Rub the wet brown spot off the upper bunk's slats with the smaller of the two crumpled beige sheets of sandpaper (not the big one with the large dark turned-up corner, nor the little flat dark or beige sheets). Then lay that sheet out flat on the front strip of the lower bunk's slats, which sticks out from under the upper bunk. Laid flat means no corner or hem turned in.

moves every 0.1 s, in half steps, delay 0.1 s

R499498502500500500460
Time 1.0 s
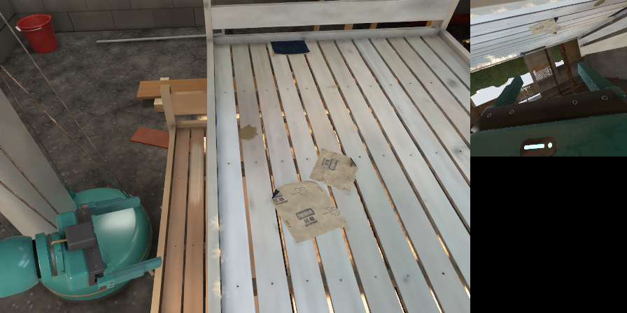C547 R462624324584529545456488589110e368602335

R508492506503506499460
R520488514508514497460
R535480528518522495500
R549476537526528493462
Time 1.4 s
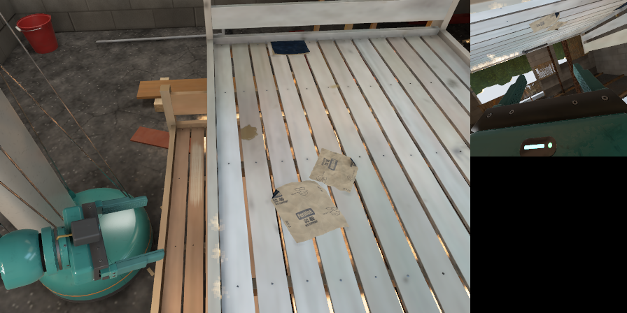C547 R466622326588525539464483592072e367604338

R559468547533532492500
R567464550540534491500
R569464554546532489500
R568464551548530488500
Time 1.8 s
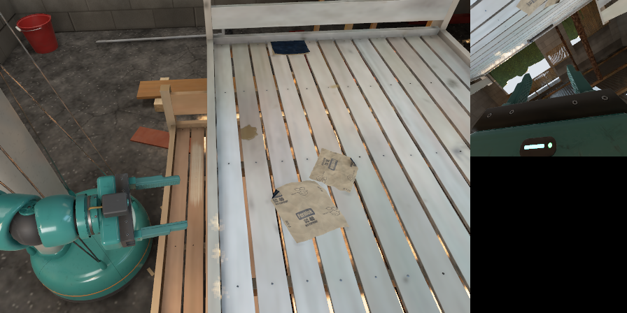C547 R480615336596512524483460590055e368610348

R568464553551526487500
R568464553553524488500
R568466553554520491500
R567466555554516491500
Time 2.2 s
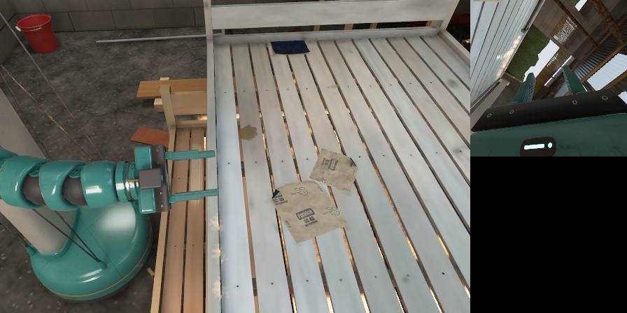C547 R494608346600498509492431572055e376613356

R565468554555514491500
R564470556556512494500
R562472555556510494500
R561472552557508497500
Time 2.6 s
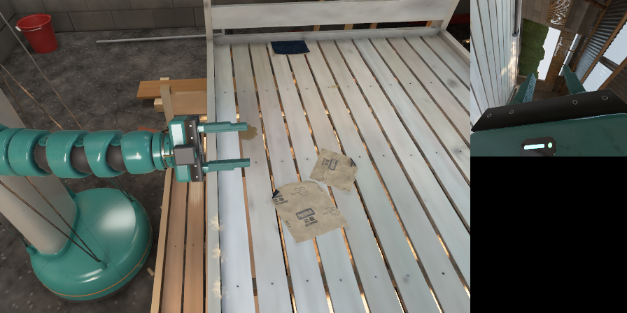C547 R508602357600492499493409540055e388612363

R562472550558508499500
R560472551559508502500
R558474550559508502500
R558476550558508504500
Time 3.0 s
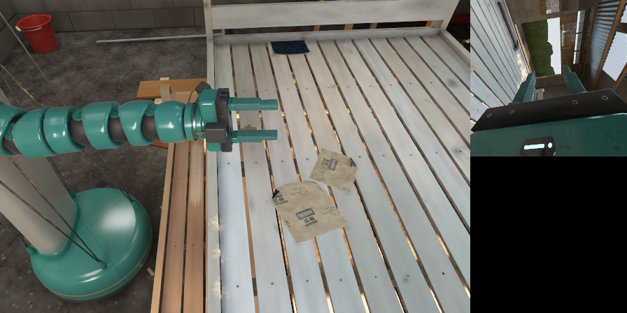C547 R520597367599494491494400499055e401605368

R556476550559508507500
R554476549560508509500e566462539
R551478545559510511500
R551482545558512513500
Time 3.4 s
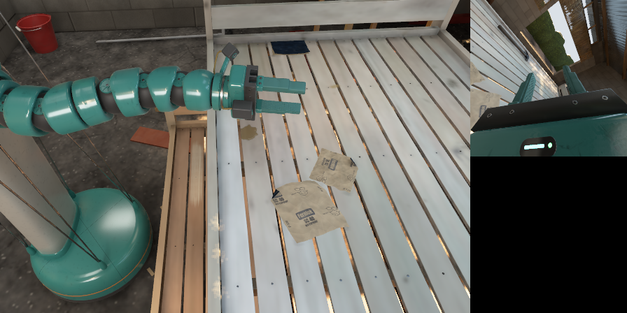C547 R532593376599505485498409459055e414598376

R550482542557514515500
R547484541558516517500
R544482542558518517500
R542484541556522518500
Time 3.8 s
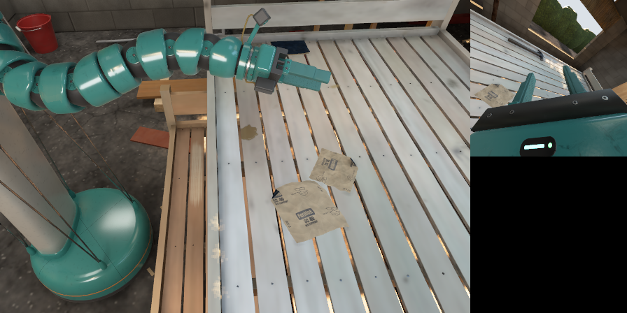C547 R543590384595523480501434425055e429591387

R541484540552524521500
R539482539551526523500
R535484537550528525500
R532490535548530525500
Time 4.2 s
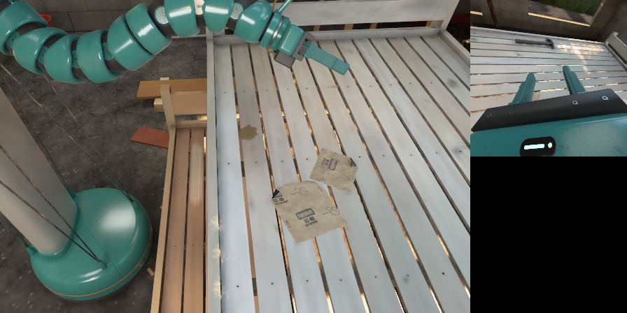C547 R552587392586546477493466406055e445579402

R526490533544532524500
R524492529540532524500
R521490526533530523500e567400564
R517488524527528522500e561400552
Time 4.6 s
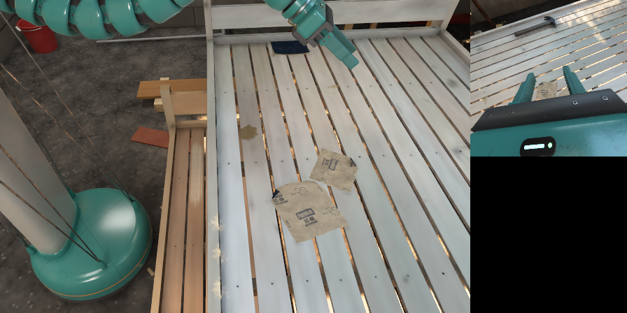C547 R558586397571566476476491403055e458560416

R514488518523524518500e552402539
R508492515515518514500e537410529
R503494512511512510500e527432518
Re515462510
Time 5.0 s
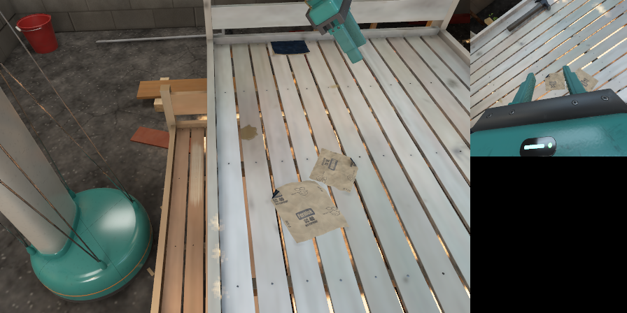C547 R561585401561576476463500407055e466543422

R496498500
hold
hold
hold
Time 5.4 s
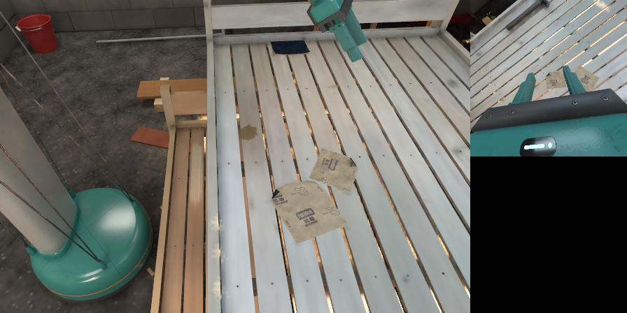C547 R560585401560577476463500407055e466542422

hold
R496496503
R496494505
hold
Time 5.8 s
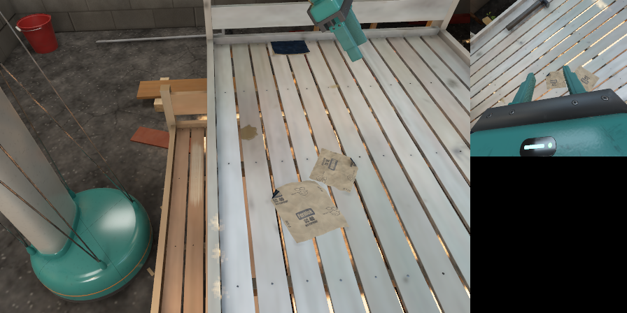C547 R560585401560577476463500407055e466542422

hold
hold
hold
R496504503
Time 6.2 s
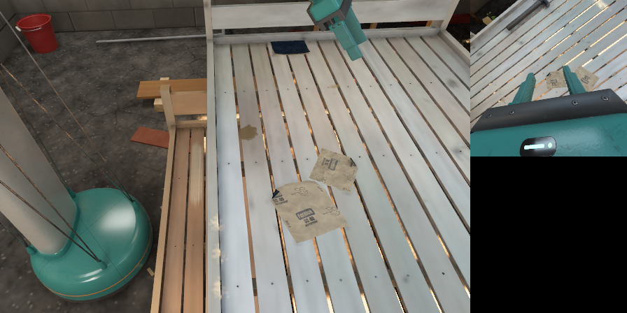C547 R560585401560577476463500407055e466542422

R496512503e503512499
R496522503e503522499
R497530501e504528500
R497536501e504532502
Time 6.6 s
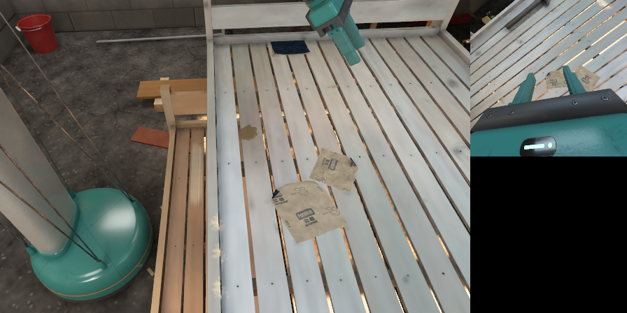C547 R560589401560577476463500407055e466547422

R496544503e502540501
R496550503e502544501
R497550501e503546499
R497548501e503546499
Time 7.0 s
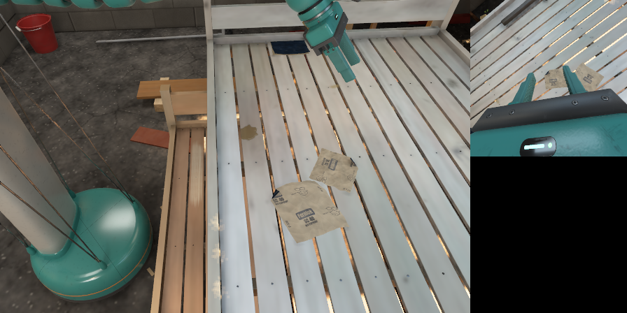C547 R560600401560577476463500407055e466557422

R496542503e502540501
R496540503e502538501
R496540503e504540500
R497540501e503538499
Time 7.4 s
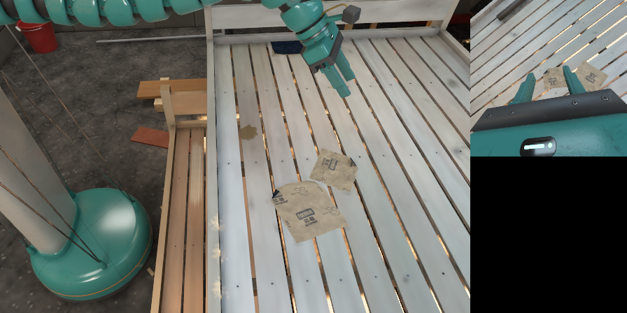C547 R560609401560577476463500407055e466566422

R497542501e503538499
R496538503e504534502
R497534501e504534500
R497538501e504538500
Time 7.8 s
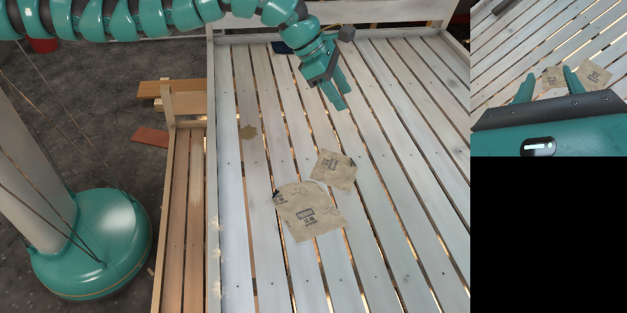C547 R560618401560577476463500407055e466574422

R497540501e504540500
R496542503e502540501
R496536503e502536501
R496540503e504536502
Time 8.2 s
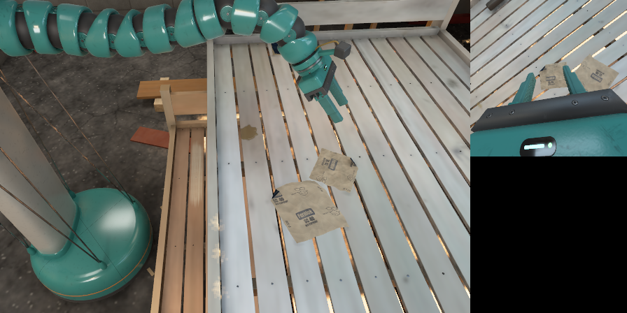C547 R560627401560577476463500407055e466584422

R497536501e504532502
R497538501e504536500
R497534501e504534500
R497534501e503534499
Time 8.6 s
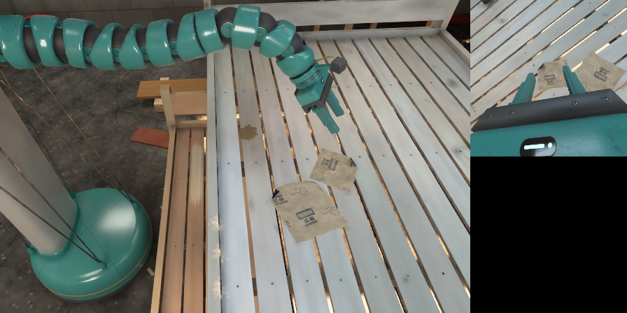C547 R560635401560577476463500407055e466592422

R496534503e502534501
R498536504e504534502
R499540502e504538500
R497542501e503542499
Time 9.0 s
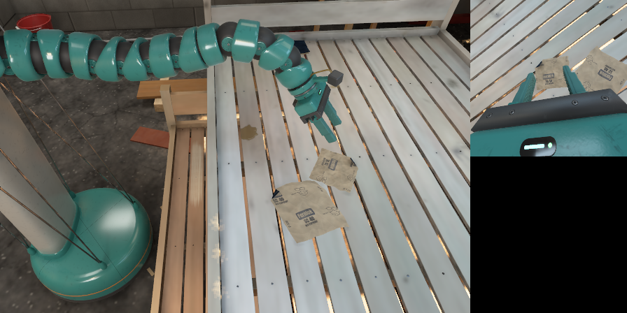C547 R560642401560577476463500407055e466597422

R497540501e503540499
R496536503e502536501
R497536501e504534502
R497540501e504536502
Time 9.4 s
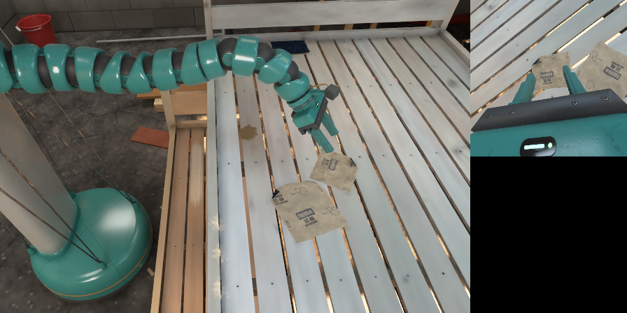C547 R560651401560577476463500407055e466608422

R497538501e504536502
R499530502e504534500
R498522504e504526502
R497514501e503518499
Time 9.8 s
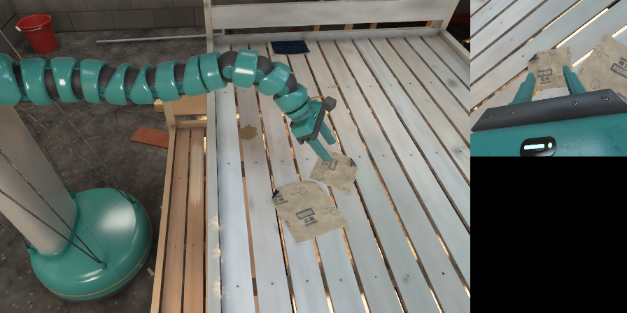C547 R560658401560577476463500407055e466615422

hold
hold
hold
hold
